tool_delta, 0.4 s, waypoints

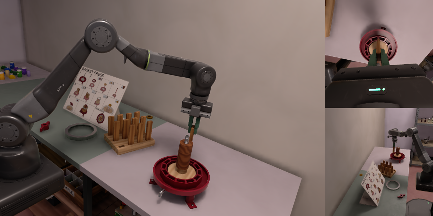R 165 412 818, 0 100 0, 96 1 -29, 11. Base. Camera 643, 4 38 93, 99 -11 0

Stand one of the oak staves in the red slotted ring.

R453556506500500482489
